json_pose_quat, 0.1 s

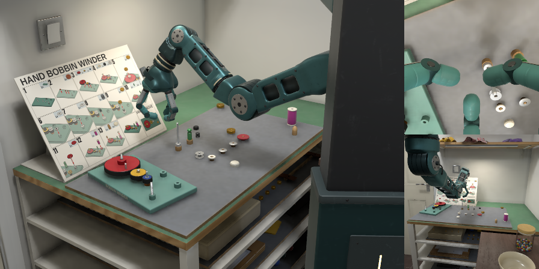R 415 469 106, 2 -1 -100, 15 -99 1, 28, tips 0 -22 136, 19 11 136, -19 11 136. Base. Camera -954 266 664, 91 6 -40, 6 -100 -2
{"arm": {"position": [0.415, 0.469, 0.106], "rotation": [0.007, 0.997, 0.076, 0.007], "gripper": 0.028, "thumb": [0.000, -0.022, 0.136], "index": [0.019, 0.011, 0.136], "middle": [-0.019, 0.011, 0.136]}, "base": [0.000, 0.000, 0.000]}

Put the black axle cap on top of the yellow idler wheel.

{"arm": {"position": [0.462, 0.450, 0.110], "rotation": [0.002, 0.999, 0.054, 0.009], "middle": [-0.020, 0.011, 0.136]}}
